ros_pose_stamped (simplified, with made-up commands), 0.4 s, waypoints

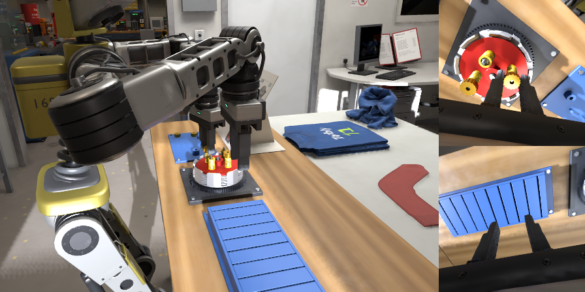R 261 -384 201, 1 0 -100, 19 98 1, 40. L 313 -86 104, 0 0 -100, -19 98 0, 24. Base. Camera -13 -915 468, 37 85 -37, 91 -41 -2
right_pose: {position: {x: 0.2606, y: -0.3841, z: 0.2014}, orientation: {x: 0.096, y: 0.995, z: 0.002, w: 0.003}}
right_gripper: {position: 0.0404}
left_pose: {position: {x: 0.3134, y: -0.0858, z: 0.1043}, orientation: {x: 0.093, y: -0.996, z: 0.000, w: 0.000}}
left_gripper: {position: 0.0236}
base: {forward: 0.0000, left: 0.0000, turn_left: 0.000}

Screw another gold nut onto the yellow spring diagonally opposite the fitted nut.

right_pose: {position: {x: 0.2609, y: -0.3838, z: 0.2015}, orientation: {x: 0.096, y: 0.995, z: 0.002, w: 0.003}}
left_pose: {position: {x: 0.3139, y: -0.0850, z: 0.1042}, orientation: {x: -0.350, y: -0.937, z: 0.000, w: -0.001}}
left_gripper: {position: 0.0000}
base: {forward: -0.0001, left: 0.0000, turn_left: 0.000}
